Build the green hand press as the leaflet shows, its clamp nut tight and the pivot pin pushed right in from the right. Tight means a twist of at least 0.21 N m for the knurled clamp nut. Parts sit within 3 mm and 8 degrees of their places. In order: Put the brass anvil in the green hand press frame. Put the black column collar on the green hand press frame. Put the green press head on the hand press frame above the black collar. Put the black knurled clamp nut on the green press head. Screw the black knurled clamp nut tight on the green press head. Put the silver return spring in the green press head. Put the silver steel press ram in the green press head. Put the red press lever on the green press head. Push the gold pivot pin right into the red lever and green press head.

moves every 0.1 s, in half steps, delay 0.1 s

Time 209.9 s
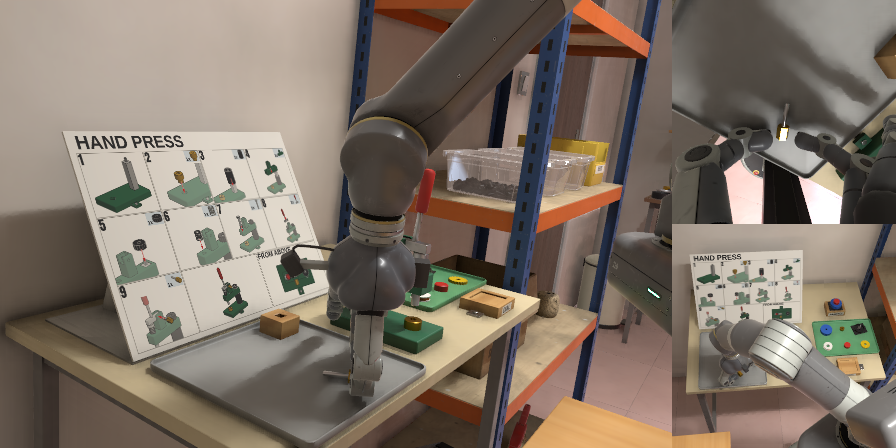C512 R516583422500599514496486599026t500474658i530624657m500523660r470625657e582441403

hold
R500502500
hold
Rt500504500m500495500
hold
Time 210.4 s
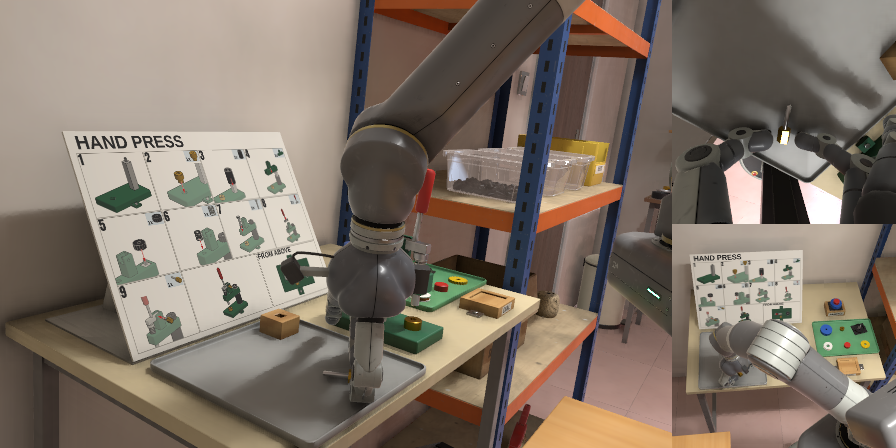C512 R516583422499599514496486599025t500475658i530624657m500523660r470625657e581441403

Rt500504500m500495500
Rt500504500m500495500
Rm500495500
Rt500503500m500495500
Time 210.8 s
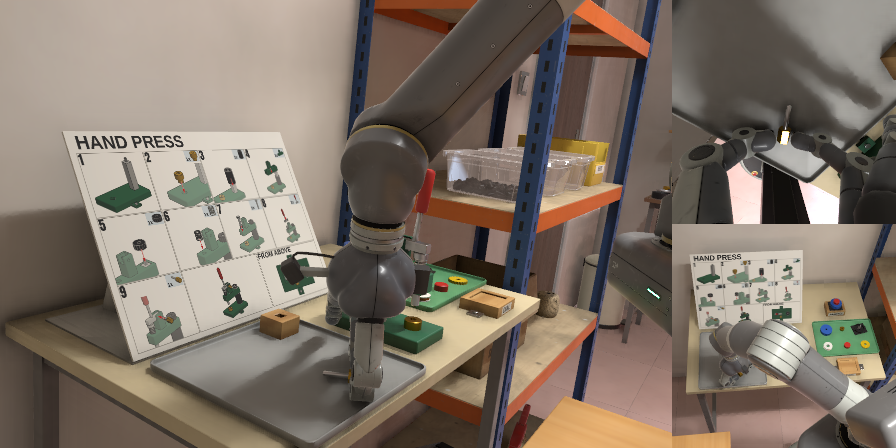C512 R516584422499599514496486599016t500478658i530624657m500518660r470625657e581441403

Rt500504500m500494500
Rt500504500m500494500
R500498500t500500499m500497498r500499501
R500498500t500502498i500496504m500495496r500495504
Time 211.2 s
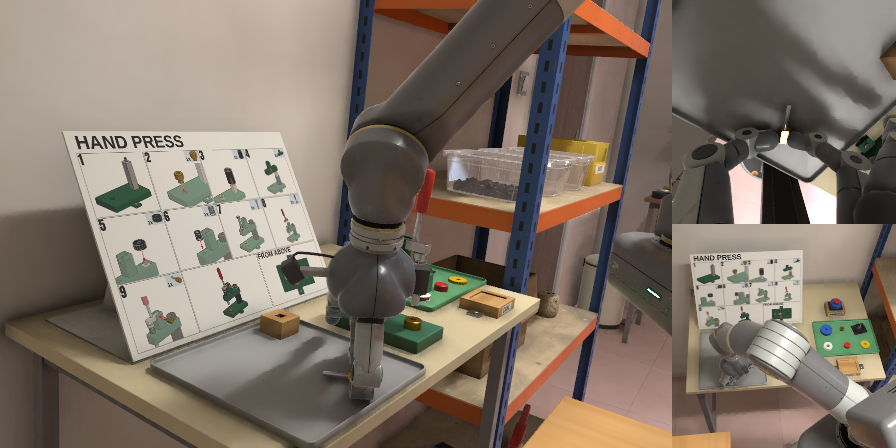C512 R516583422499599514496486599009t500481659i530624657m500513661r470625657e581441403

R500496500i500494505r500493506
R500492500t500504498i500493506m500495498r500493506
R500488500t500504498i500492506m500494498r500492506
R500484500t500505498i500492506r500492506
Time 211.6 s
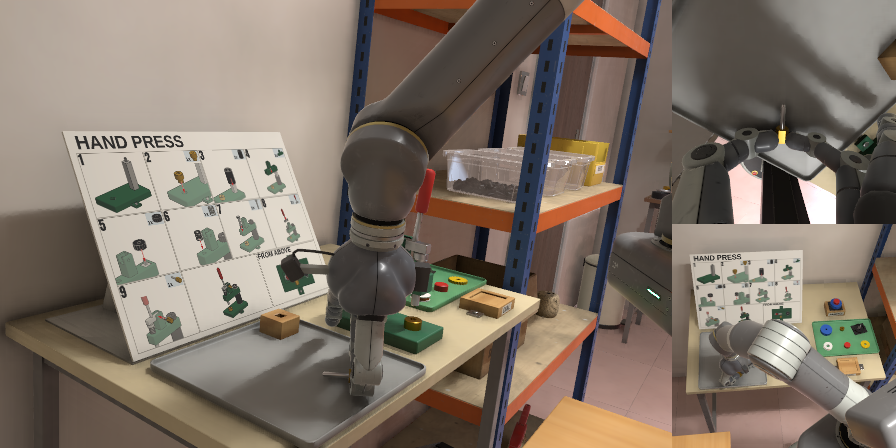C512 R516582422500599514496486599007t500481658i530619662m500512660r470619662e582440403

R500478500i500492506m500493496r500492505
R500470500t500506498i500492505m500492496r500492505
R500474500t500506497i500492505m500491495r500492505
Rt500507497i500493504m500490495r500492505
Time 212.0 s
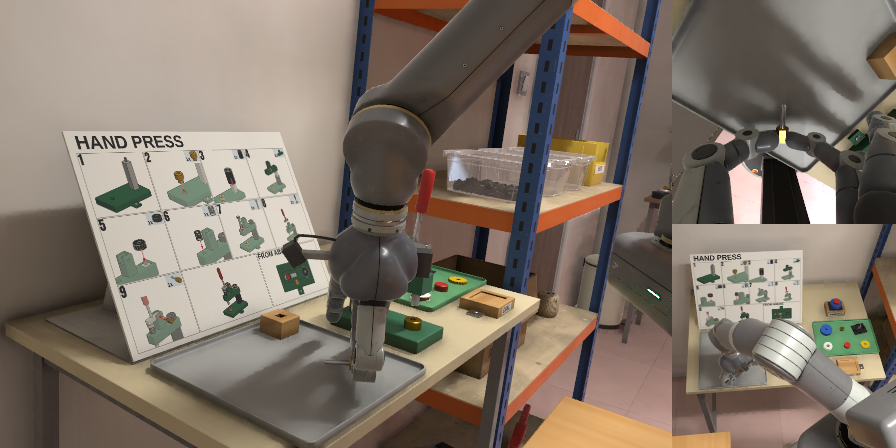C512 R516578422499599514496486599007t500482658i530610668m500512660r470609668e585438405

R498498502i500492505m500489494r500492505
Ri500493504r500493504
hold
R496486511498496500500
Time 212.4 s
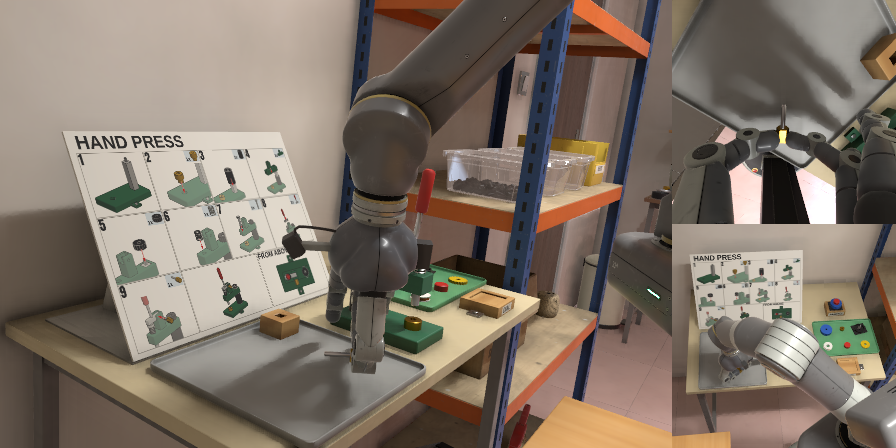C512 R516576422499599514496486599006t500482658i530601674m500512661r470600674e586437405

R484462527494488499500i500497501r500498501
R473438547488482500500
R464418565486476498500
R466412578483470497500i500498501r500499500
